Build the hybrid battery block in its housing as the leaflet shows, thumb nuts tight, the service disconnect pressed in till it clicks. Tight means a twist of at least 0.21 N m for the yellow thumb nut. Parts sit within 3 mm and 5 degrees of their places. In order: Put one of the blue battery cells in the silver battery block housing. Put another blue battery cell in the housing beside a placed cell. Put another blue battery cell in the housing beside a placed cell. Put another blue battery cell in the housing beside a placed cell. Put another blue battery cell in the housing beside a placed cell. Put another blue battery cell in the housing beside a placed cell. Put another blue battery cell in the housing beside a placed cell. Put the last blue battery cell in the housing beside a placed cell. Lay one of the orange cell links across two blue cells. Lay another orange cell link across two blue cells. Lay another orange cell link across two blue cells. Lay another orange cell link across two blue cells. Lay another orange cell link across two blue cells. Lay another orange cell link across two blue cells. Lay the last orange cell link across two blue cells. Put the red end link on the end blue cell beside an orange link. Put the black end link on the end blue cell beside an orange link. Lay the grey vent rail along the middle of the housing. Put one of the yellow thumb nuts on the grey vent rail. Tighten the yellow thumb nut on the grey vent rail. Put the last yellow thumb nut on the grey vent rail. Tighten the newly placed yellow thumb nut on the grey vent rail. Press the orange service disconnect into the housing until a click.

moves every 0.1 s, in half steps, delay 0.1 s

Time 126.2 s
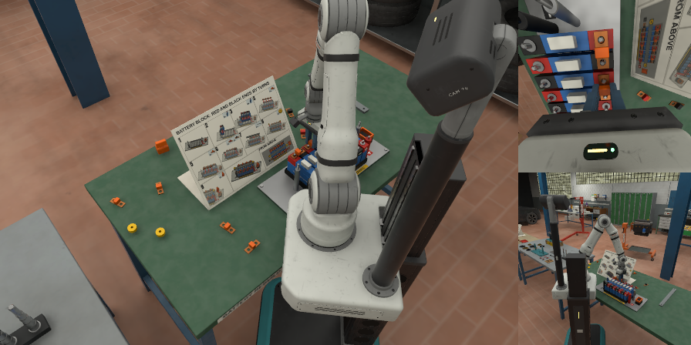C550 R546754496501600501434500575019e546613452

hold
R500500500500500500515
R500502500500500500509
hold
hold
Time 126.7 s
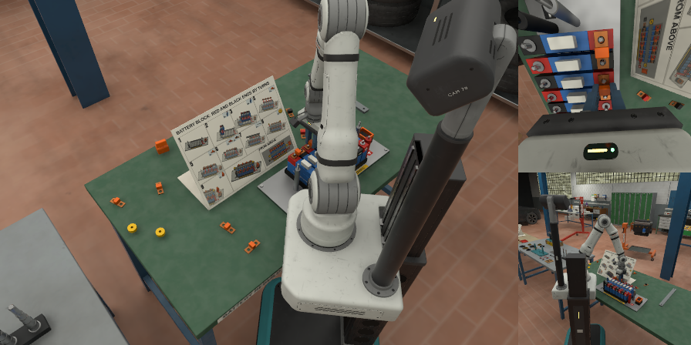C550 R546754496501600501434500575024e546613452

hold
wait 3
R500486500
R500470498
R495448497500502500500
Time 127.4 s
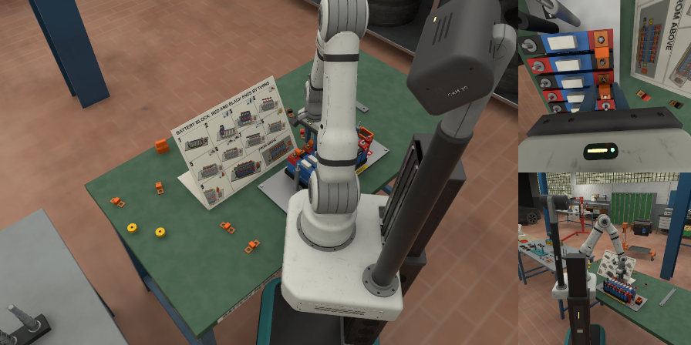C550 R546752496501600501434500575028e546612451

R484438491500506500500
R457442480500516500500
R430458465500528500508
R403472452498538500500
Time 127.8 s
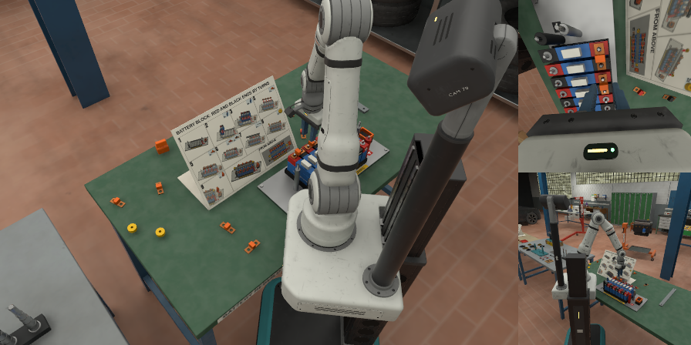C550 R541741493501600501440500580028e545607440

R385480444498544502500
R375486437500548502500
R371490434500548502500
R369494435498546502500
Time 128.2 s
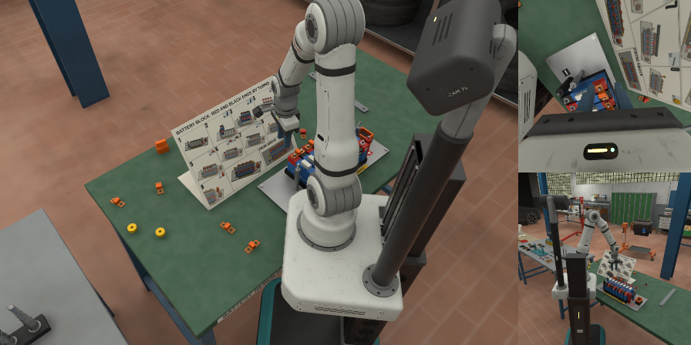C550 R518737482502600501467499594036e538604430

R367498435498542502500
R367500435498540502500
R367500435498538502500
R367502435498536502500
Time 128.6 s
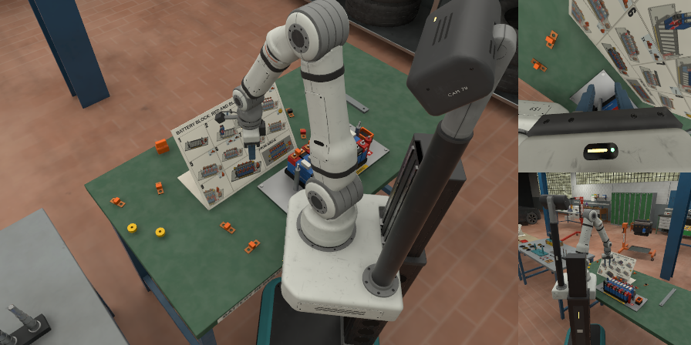C550 R491736468502600501495499600036e529604425

R369504435498534502500
R367506435498532502500
R367506435498530502500
R367508437498526502500
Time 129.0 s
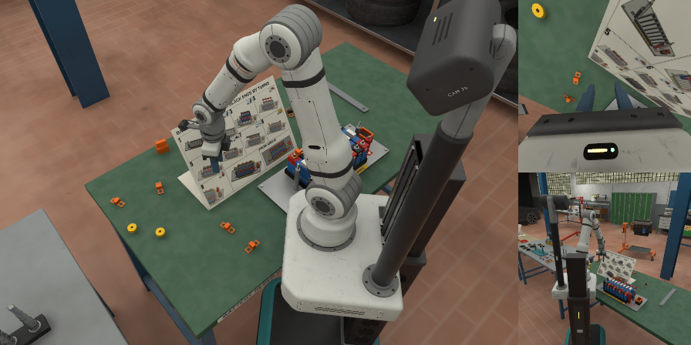C550 R465737455501600501518499598036e517607423

R365510439498524502500
R362512444498522502500
R358516453498520502500
R355520470498518502500
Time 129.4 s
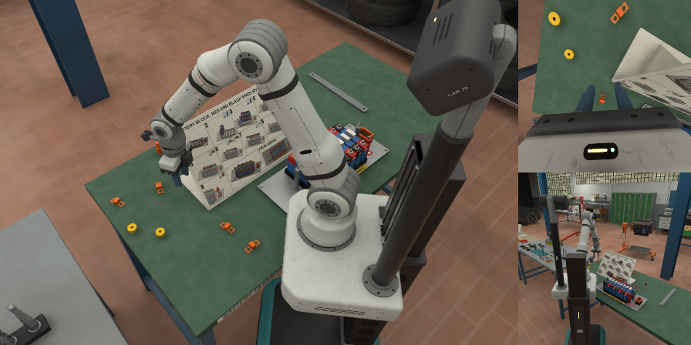C550 R434739442501600501536499593036e497615420

R353526487498516502500
R352530505498512502500
R355538521500510500500
R363548538500508500500
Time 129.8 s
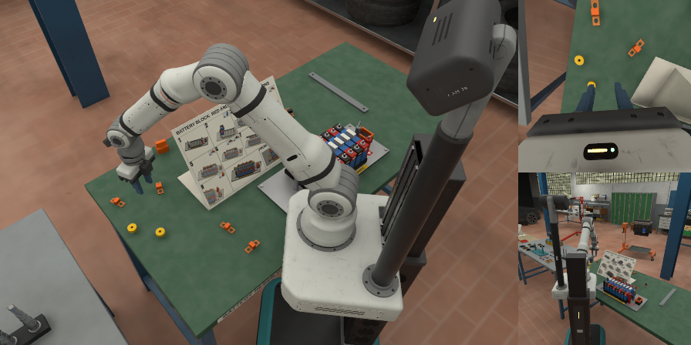C550 R409743441501600500544500590036e482626421

R371562550500506502500
R389578555
R408588549500502502500
R440582535
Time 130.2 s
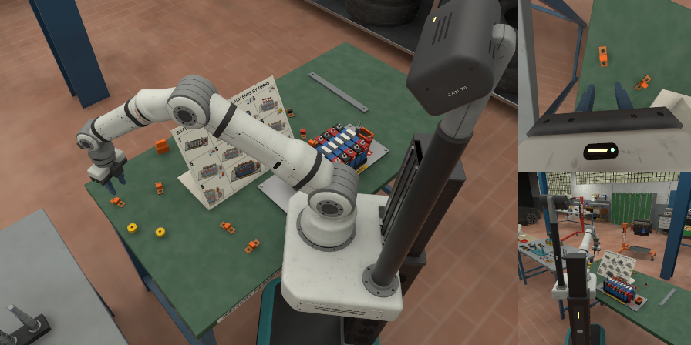C550 R385756451501600500547499588036e464649427

R467566521
R488546511
R495534505
R498520502
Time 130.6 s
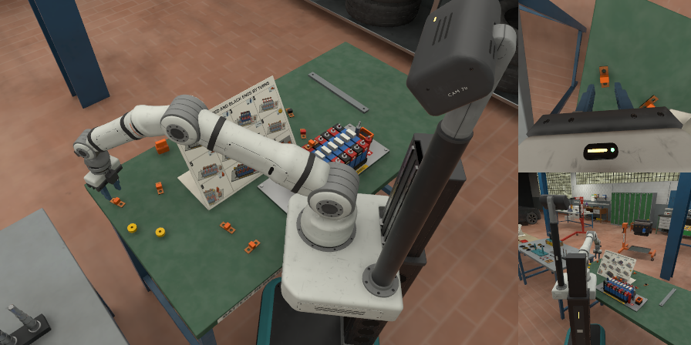C550 R379768454501600500547499588036e457665430

hold
hold
hold
hold
R500514500
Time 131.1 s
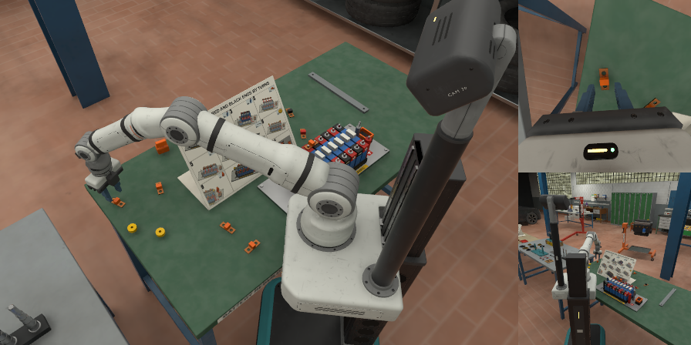C550 R378770454500600500547499588036e457667430

R502530500
R502544500
R500544500
R500532500
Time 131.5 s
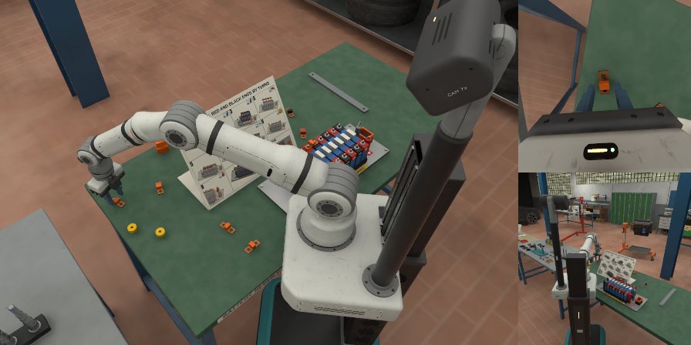C550 R379776454501600500547499588036e456670430

R500520500
hold
R500502500
hold
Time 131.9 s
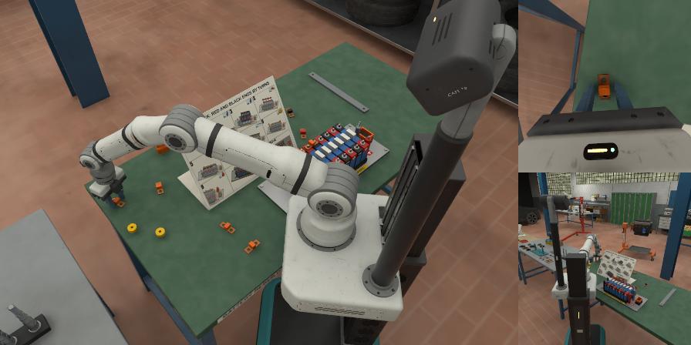C550 R378780454500600500547499588036e455673431

R502500500498500500474
hold
hold
hold
hold
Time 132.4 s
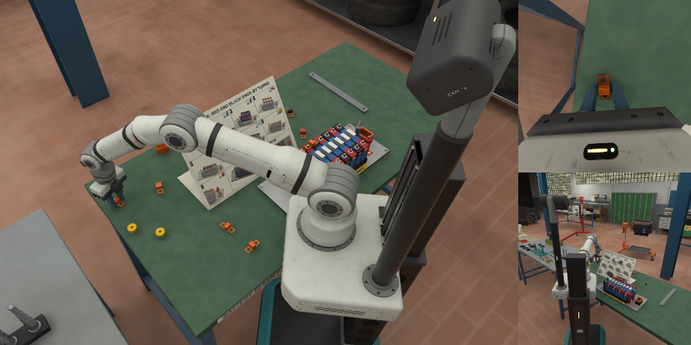C550 R379780454500600499547500588023e455673431

hold
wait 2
R500486500
R500466500
R505434497
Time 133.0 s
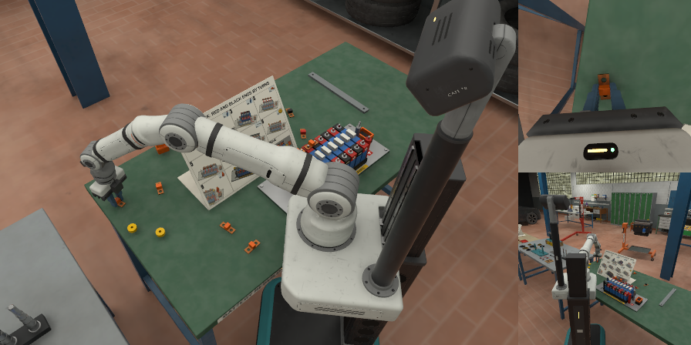C550 R379778454500600499547500588019e455671431

R517408493500498500500
R543392481500492500500
R571394467500486500500
R601420453500482500500
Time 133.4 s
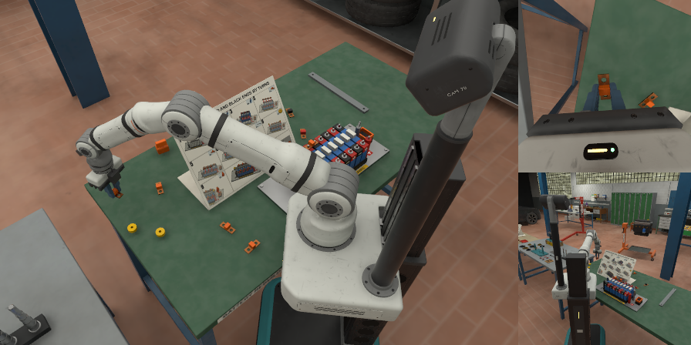C550 R382763453500600500546500589019e460658429

R622448445500478500500
R636472446500476498500
R642480453500474498500
R646486467500474498500
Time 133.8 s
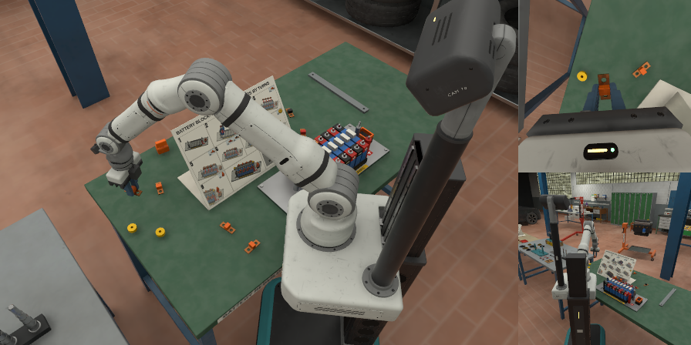C550 R404751443499600500532500595019e475634423

R647486483500474498500
R647486503500474498500
R647486520500474498500
R644488536500474498500
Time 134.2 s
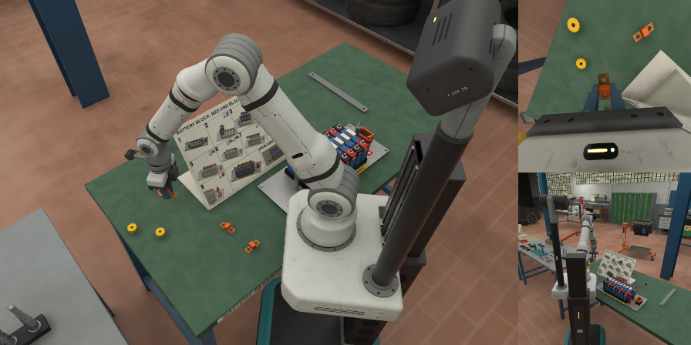C550 R433748439499600500515500599019e491619421

R639488552502474498500
R633486565502474498500
R629486572502476500500
R629486576500476500500
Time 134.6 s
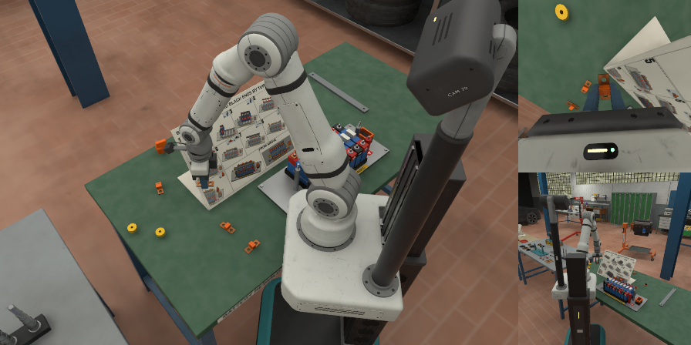C550 R461746448500600500497500600019e508610424

R627488576500474498500
R627488576502474498500
R627490576502474498500
R627490576502474498500
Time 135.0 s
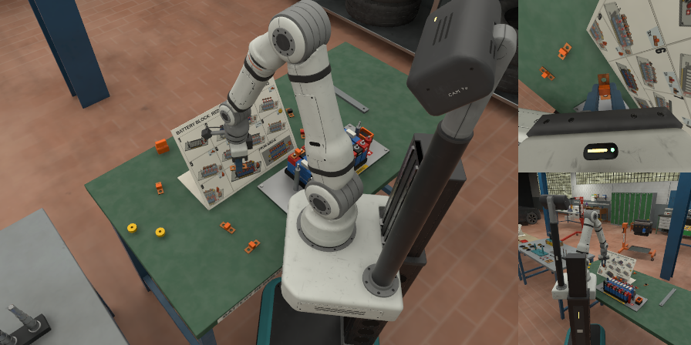C550 R487743463499600499479501598019e523606428

R628490578502474498500
R626492579502474498500
R628494578502474500500
R628496578502474500500
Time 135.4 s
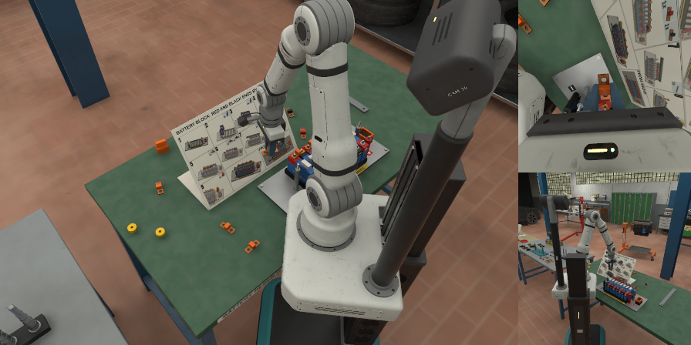C550 R512741478499600499462500593019e534605431

R628498578502474498500
R628504578502474498500
R626508579500476498500
R614516571500478498500
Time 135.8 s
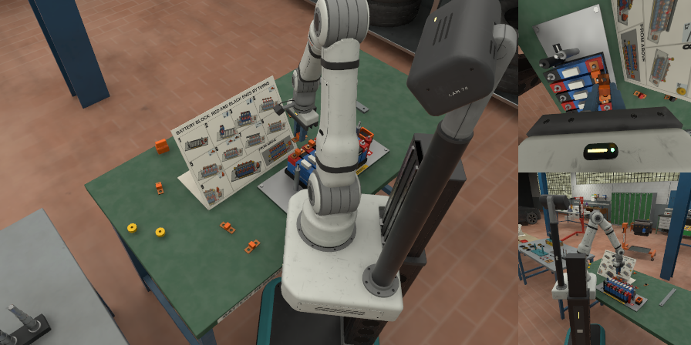C550 R538741493499600500446499584019e544607439

R595524558502482498500
R563532538502486498500
R535534524
R515528511
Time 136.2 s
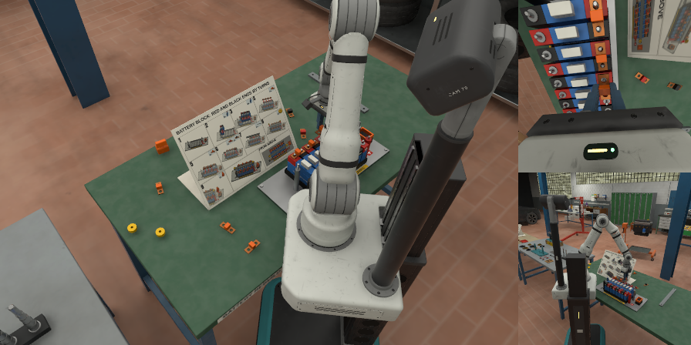C550 R558746505500600500435500576019e552613451

R505518505
R500508500
hold
hold
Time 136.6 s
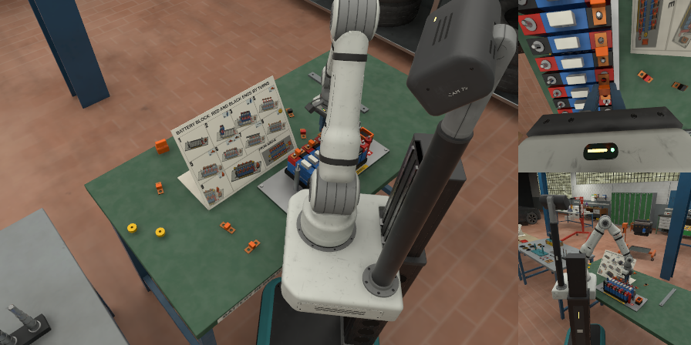C550 R559749506500600500435500576019e553614453

hold
R500502502502498500500
R500506502
R500508502502498498500
R500510502
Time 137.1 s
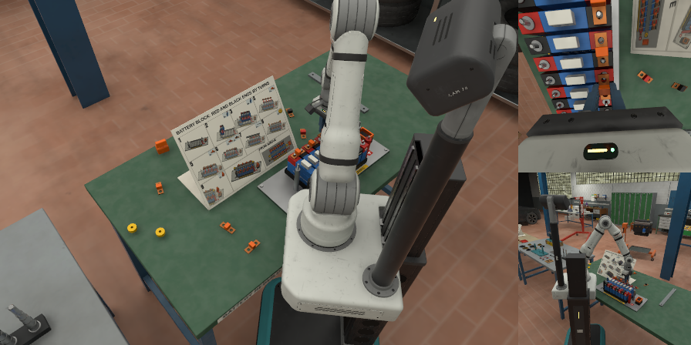C550 R559750506500600501434500575019e553614454

R500510500
R500512500
R500512500
R500512500
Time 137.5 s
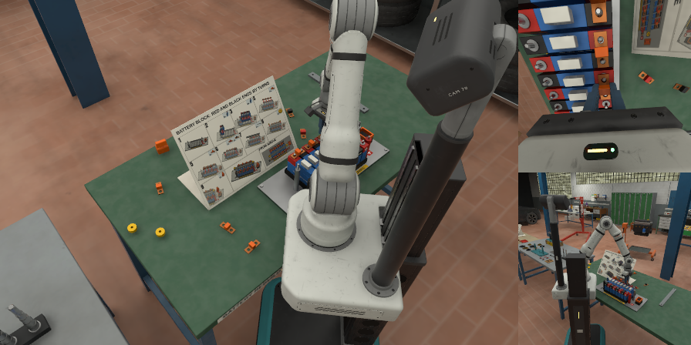C550 R559753506501600501434500575019e553615456

R500512500
hold
hold
R500504500500500500515
R500504500500500500509
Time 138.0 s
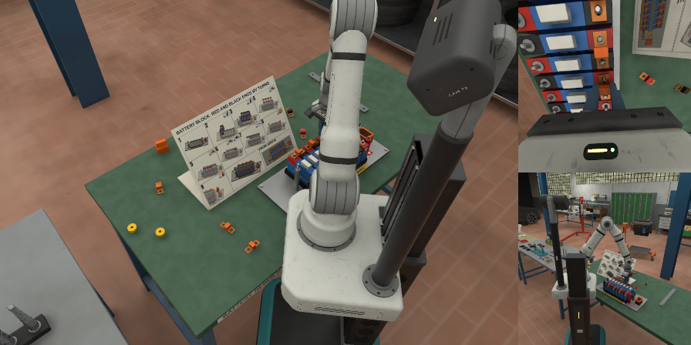C550 R559754506501600501434500575019e553616457

hold
hold
hold
hold
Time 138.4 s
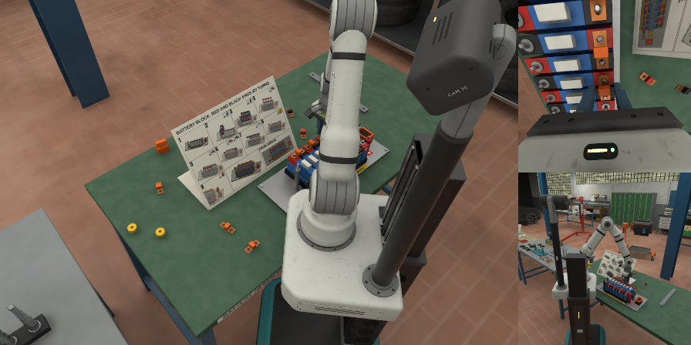C550 R559754506501600501434500575034e553616457

hold
hold
R500484500
R500468500
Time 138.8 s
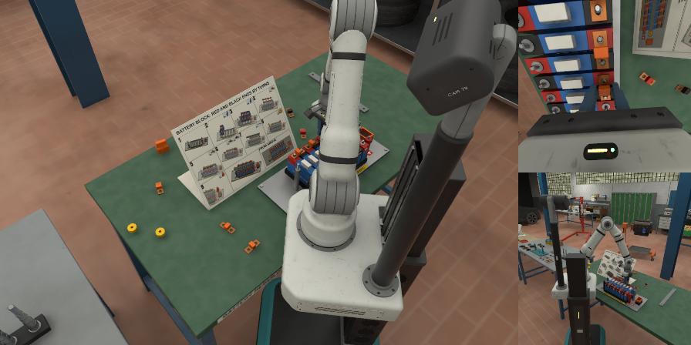C550 R559754506501600501434500575028e553616457

R497452505500498500500
R492446512500494500500
R482454534500484500500
R471472557500472500508
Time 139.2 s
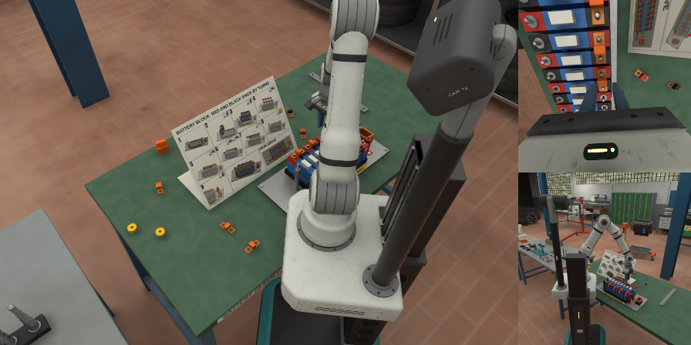C550 R558745508501600501432500573028e552613451

R456488586498460500500
R444496605498452500500
R436502619500450500500
R433506624500450502500
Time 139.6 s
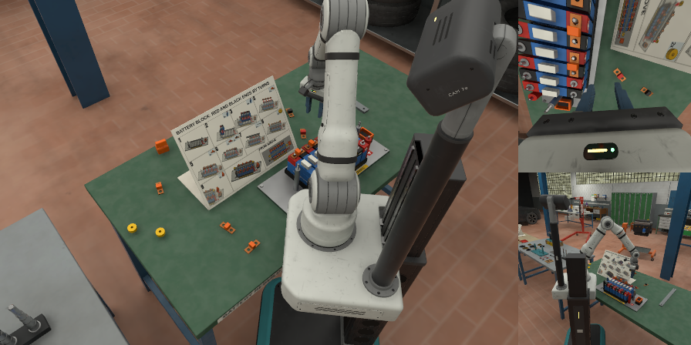C550 R548742525501600500414501551036e548616458

R431510624500452502500
R426512621500458502500
R414514611500466502500
R400516600500472502500
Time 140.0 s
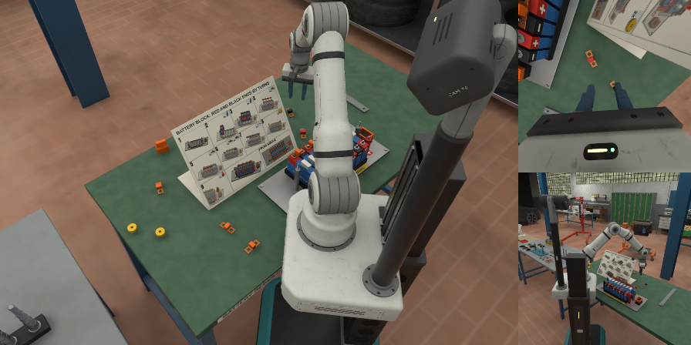C550 R534744550500600500402500522036e542629473

R383520578502476500500
R371522556502478500500
R360526526502478502500
R358532504500478502500
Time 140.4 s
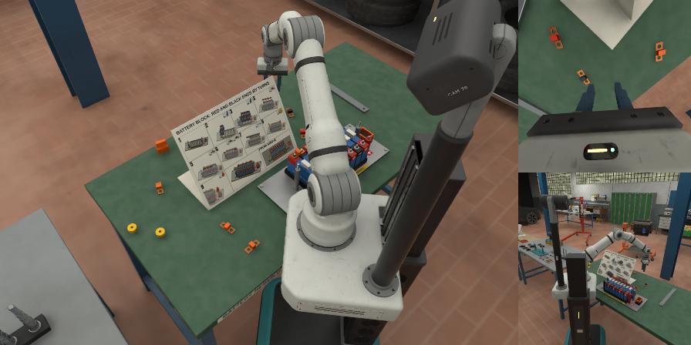C550 R510748564501600500400501505036e530643484

R362540481500480502500
R369548469500482502500
R387560465502488502500
R409570471
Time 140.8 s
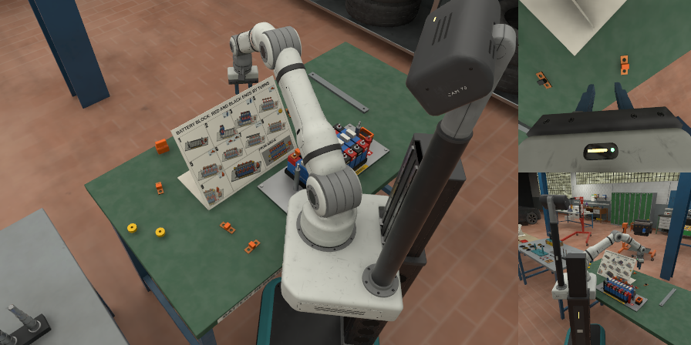C550 R483756560500600500400500491036e515652485

R441564481500498500500
R469548490
R489530496
R498520498
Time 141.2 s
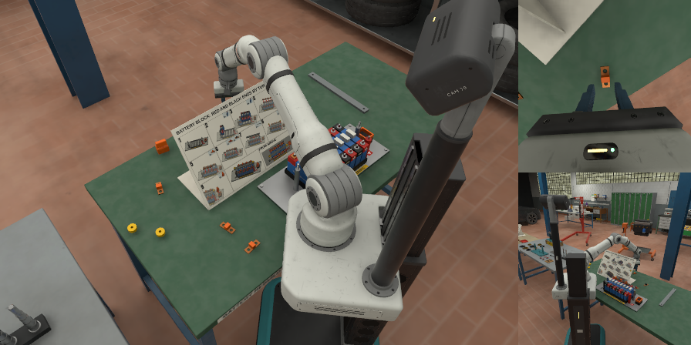C550 R472768557500600500401500489036e506661486

R500510500
hold
hold
R500500500
hold
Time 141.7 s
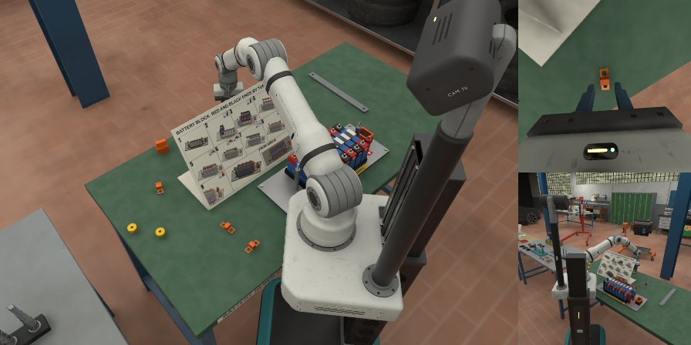C550 R472770557500600500401500490036e506662486

R500508500
R500522500500502500500
R500536500
R500542500
R500538500
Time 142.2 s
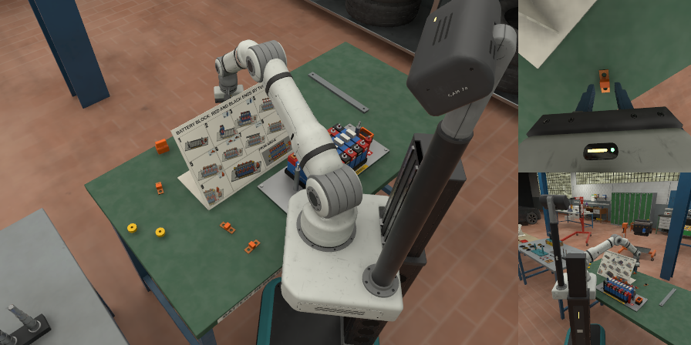C550 R472774557500600500400500490036e506664487

R500528500
R500514500
hold
hold
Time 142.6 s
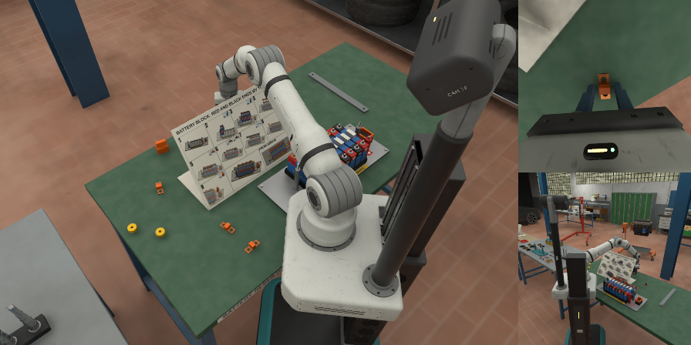C550 R472780557500600500400500490036e505668488

hold
R500500500500500500474
hold
hold
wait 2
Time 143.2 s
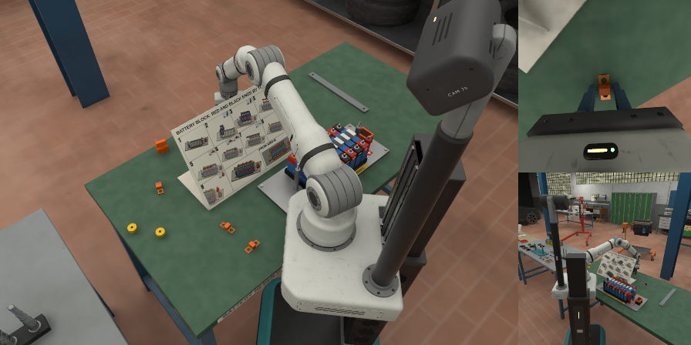C550 R472780557500600500400500490028e505668488

hold
hold
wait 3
R500484500
R502466502
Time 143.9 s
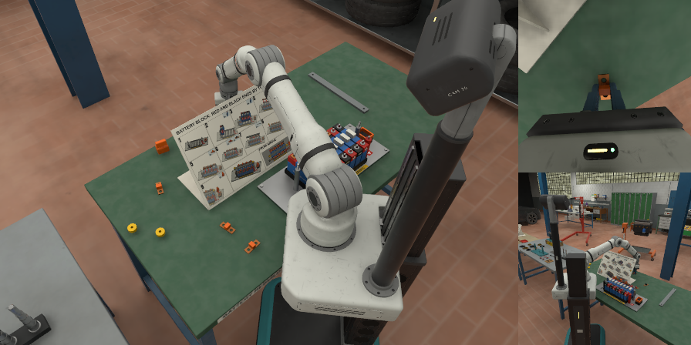C550 R472779557500600500400500490019e505667488

R514434507500504500500
R530412516500508500500
R561404531500516500500
R590412543500522500500
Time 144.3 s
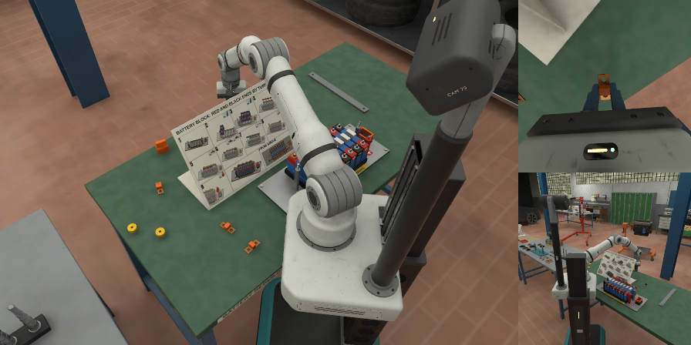C550 R476766559500600500400500494019e508661487

R617428546498528500500
R632440537498532500500
R641454511500534500500
R644462484500534498500
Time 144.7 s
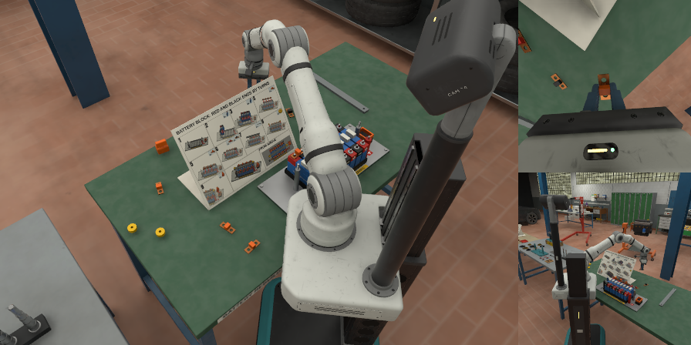C550 R503751567499600500402499517019e525650487

R637470452500534498500
R631474429500534498500
R620478409500536500500
R615480400500536500500
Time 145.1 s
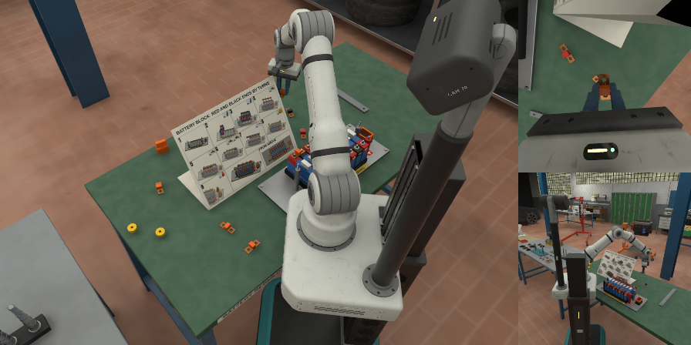C550 R527746557500600500407499537019e535638481

R612484396500534498500
R612488396498534498500
R611490394498536498500
R610494396498534498500
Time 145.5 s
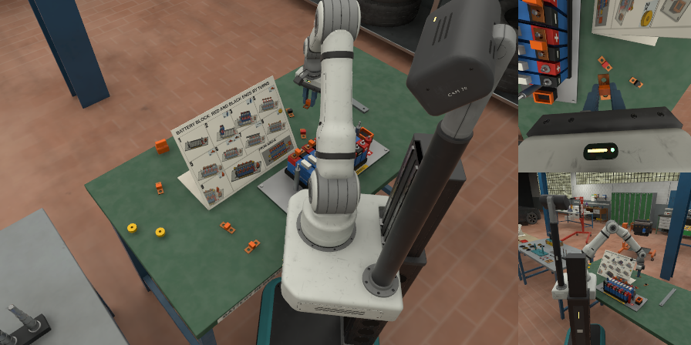C550 R552743533499600500421499562019e550621465

R598502407498530498500
R581510425498526500500
R553520451500518500500
R531526471500510498500
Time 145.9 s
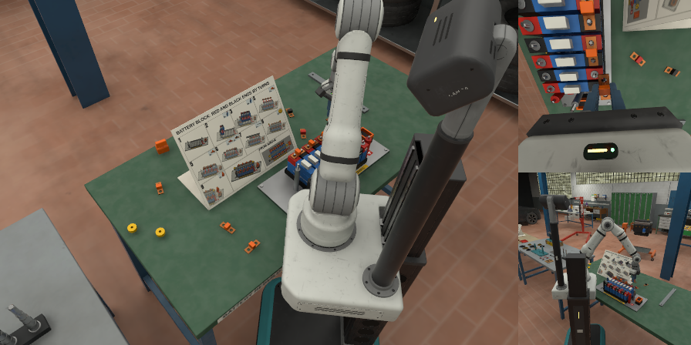C550 R568744519499600500433499574019e556617458

R512526487
R504520497
hold
hold
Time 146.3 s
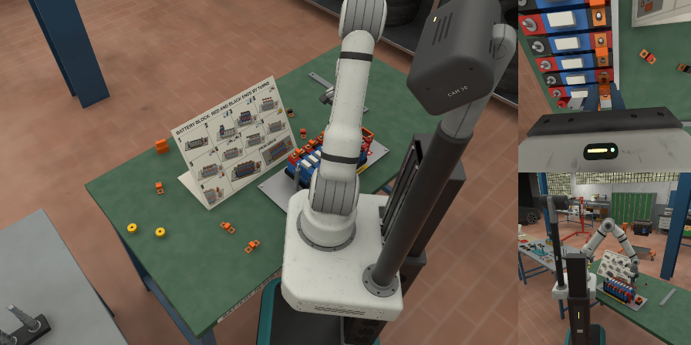C550 R571749516500600500435500576019e559618459

hold
R500502500
R500504502502500498500
R500508502504498497500
R498510500
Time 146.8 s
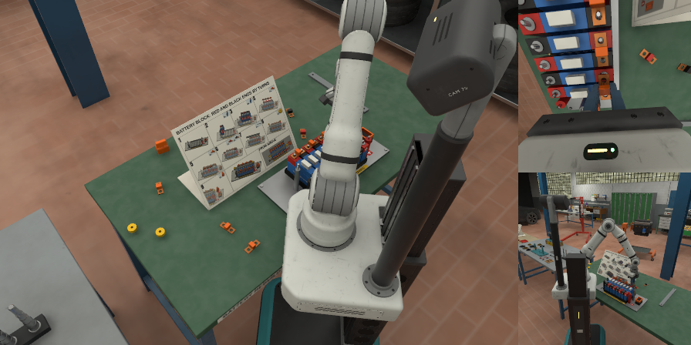C550 R571750517501600501435500576019e559618460

R500512498
R500512500
R500512500
R500510500
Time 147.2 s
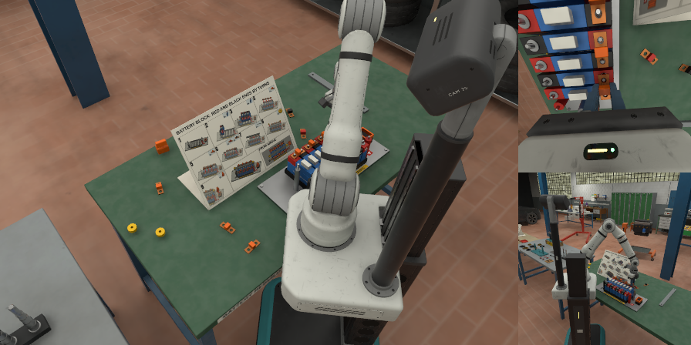C550 R571752516501600501434500575019e559619461

R500510500
R500508500
hold
hold
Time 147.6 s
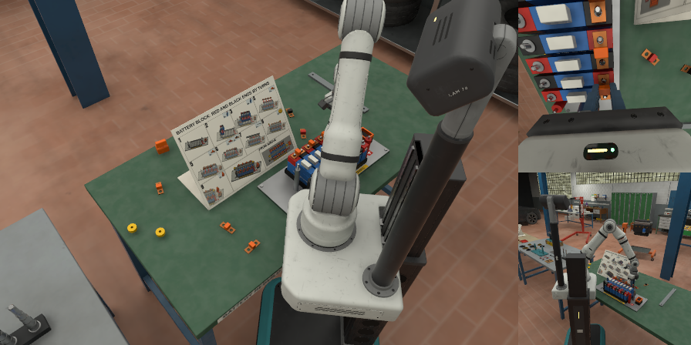C550 R571754517501600501434500575019e559620462

R500500500
hold
hold
hold
R500500500500500500515
R500500500500500500509
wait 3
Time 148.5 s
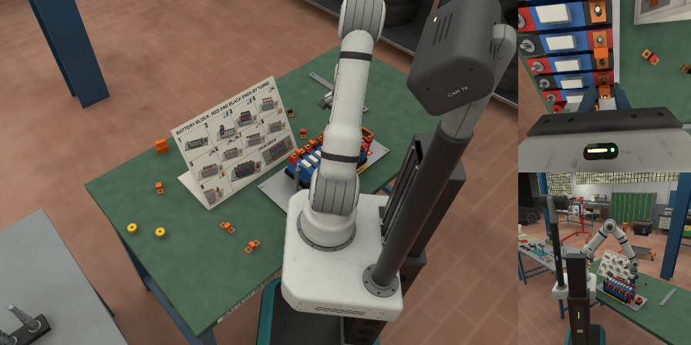C550 R571754517501600501434500575029e559620462

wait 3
R500488500
R500474500
R495452497500502500500
R488440492500506500500
